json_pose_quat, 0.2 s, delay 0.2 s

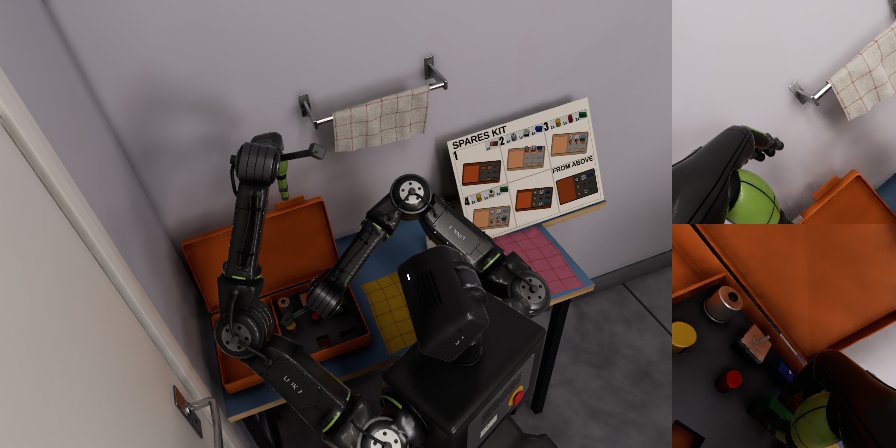R 412 2 56, -5 -28 -96, 91 -41 7, 3, tips 16 33 124, 16 57 126, 7 45 62, -10 43 56, -22 42 51. L 481 16 470, 28 -20 -94, -77 54 -34, 96, tips 15 12 123, 21 -106 124, 4 -106 125, -13 -107 122, -28 -104 102. Base. Camera -311 444 1152, 60 -40 -69, -67 -73 -15
{"right": {"position": [0.412, 0.002, 0.056], "rotation": [0.106, 0.834, 0.532, -0.100], "gripper": 0.003, "thumb": [0.016, 0.033, 0.124], "index": [0.016, 0.057, 0.126], "middle": [0.007, 0.045, 0.062], "ring": [-0.010, 0.043, 0.056], "little": [-0.022, 0.042, 0.051]}, "left": {"position": [0.481, 0.016, 0.470], "rotation": [0.078, -0.457, 0.873, -0.153], "gripper": 0.096, "thumb": [0.015, 0.012, 0.123], "index": [0.021, -0.106, 0.124], "middle": [0.004, -0.106, 0.125], "ring": [-0.013, -0.107, 0.122], "little": [-0.028, -0.104, 0.102]}, "base": [0.000, 0.000, 0.000]}

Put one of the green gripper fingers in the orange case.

{"right": {"position": [0.411, 0.002, 0.051], "rotation": [0.106, 0.834, 0.532, -0.096], "gripper": 0.000, "thumb": [0.017, 0.043, 0.121], "index": [0.018, 0.046, 0.123], "middle": [0.006, 0.045, 0.063]}, "left": {"position": [0.481, 0.017, 0.470], "rotation": [0.079, -0.457, 0.873, -0.153]}}
